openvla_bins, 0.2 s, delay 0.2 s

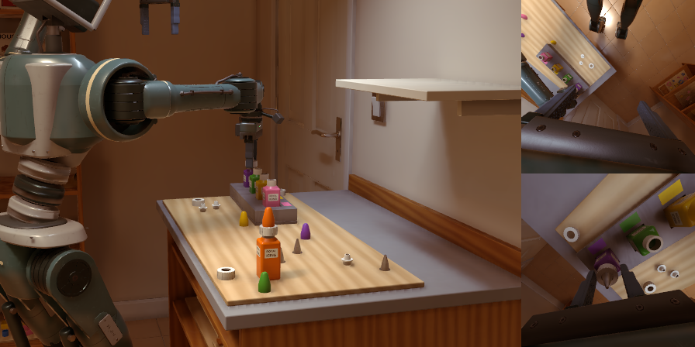R -27 -33 2050, -1 98 18, -18 17 -97, 43. L -279 -398 1949, 0 98 18, -77 -12 63, 110. Base. Camera 1320, 0 -98 -18

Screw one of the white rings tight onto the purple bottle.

128 128 128 128 44 113 100 128 128 128 128 128 128 255 128 128 128
